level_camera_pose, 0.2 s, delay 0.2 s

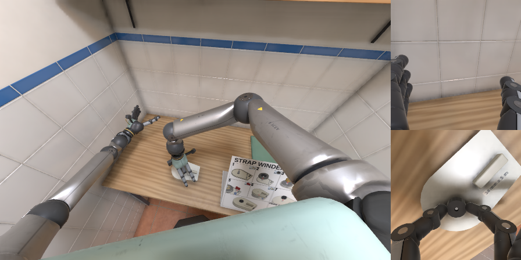R -81 706 302, 2 100 0, 54 -1 -84, 25, tips 0 -22 145, 23 103 129, 0 21 147, -23 102 129. L -296 561 589, 42 -3 91, 91 6 -42, 126, tips 0 76 145, 23 -74 147, 0 -74 147, -23 -74 147. Camera 765, 0 77 63, 100 0 0
R480676326502600500554499416025t500500500i500500500m500500500r500500500 L426640397542497591591506458126t500500500i500500500m500500500r500500500

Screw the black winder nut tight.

R480678325502600501491501400008t500512496i500494506m500480492r500494505
